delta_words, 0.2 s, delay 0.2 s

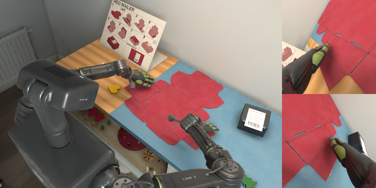R 267 1040 711, 12 97 -19, 60 8 80, 31, tips 56 104 74, 27 144 96, 6 155 100, -18 145 97, -40 123 85. L -27 1040 1061, -14 98 15, -88 -6 -47, 30, tips 55 -104 74, 25 -143 98, 4 -154 101, -17 -145 97, -40 -123 85. Base. Camera 1893, 0 72 70, 100 0 0

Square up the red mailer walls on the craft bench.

R right 22 down 1 near 45 tipnear 1 ccw 3 close 3t501500500i499498503m498497503r500500500l500501500 L left 1 down 2 near 65 ccw 3 tipleft 1 open 1t501500500i505499495m500501501r500500500l500500500 B500500500
